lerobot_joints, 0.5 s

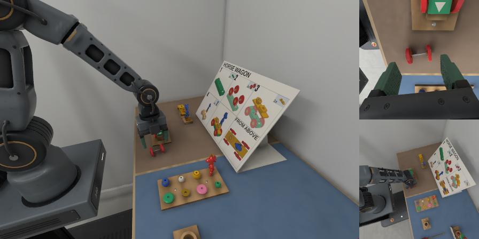R joints -9 12 129 0 39 92, 395 53 69, 0 0 -100, 99 13 0, 72. Torso joints 437. Base. Camera 377 -439 441, 20 83 -52, 96 -28 -7
{"j1.pos": -9.0, "j2.pos": 12.5, "j3.pos": 129.1, "j4.pos": -0.2, "j5.pos": 38.7, "j6.pos": 91.5, "grip.pos": 77, "t1.pos": 436.7, "forward.pos": 0.0, "left.pos": 0.0, "turn_left.pos": 0.0}

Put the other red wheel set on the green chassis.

{"j1.pos": -9.0, "j2.pos": 20.5, "j3.pos": 129.9, "j4.pos": -0.3, "j5.pos": 29.9, "j6.pos": 91.6, "grip.pos": 30, "t1.pos": 436.7, "forward.pos": 0.3, "left.pos": 0.0, "turn_left.pos": 0.0}
